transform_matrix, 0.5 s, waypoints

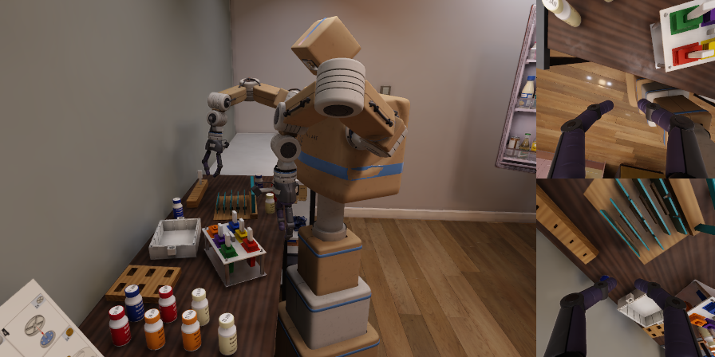R 358 -409 182, 19 12 -98, -53 85 0, 25, tips 0 -21 145, 0 20 146. L 279 234 220, 0 0 -100, -9 -100 0, 34, tips 0 26 146, 0 -25 146. Base. Camera 596 1013 683, -31 -89 -35, -94 33 -1
right matrix: -0.830 -0.525 0.185 0.358 -0.512 0.851 0.116 -0.409 -0.219 0.002 -0.976 0.182; gripper: 0.025; thumb: 0.000 -0.021 0.145; index: 0.000 0.020 0.146
left matrix: 0.996 -0.091 0.002 0.279 -0.091 -0.996 -0.002 0.234 0.002 0.002 -1.000 0.220; gripper: 0.034; thumb: 0.000 0.026 0.146; index: 0.000 -0.025 0.146
base: 0.000 0.000 0.000

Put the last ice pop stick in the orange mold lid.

right matrix: -0.977 0.039 0.211 0.365 0.038 0.999 -0.007 -0.593 -0.211 0.001 -0.977 0.175; thumb: 0.000 -0.021 0.146
left matrix: 0.996 -0.091 0.002 0.279 -0.091 -0.996 -0.002 0.234 0.003 0.002 -1.000 0.221; gripper: 0.035; thumb: 0.000 0.025 0.146
base: 0.000 0.000 0.001
